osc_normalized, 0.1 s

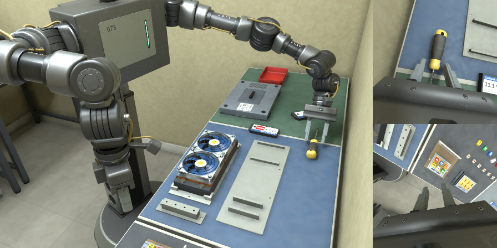R 558 -375 212, 2 0 -100, 91 -42 2, 31. L 681 357 23, 18 -54 -82, -95 -31 0, 45. Base. Camera 1023 -608 717, -61 58 -54, 72 69 -7

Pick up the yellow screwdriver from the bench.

[0.000, 0.000, 0.000, 0.000, 0.000, 0.000, 0.44, 0.001, -0.001, -0.015, 0.000, 0.000, 0.000, 0.18, 0.000, 0.000, 0.000]
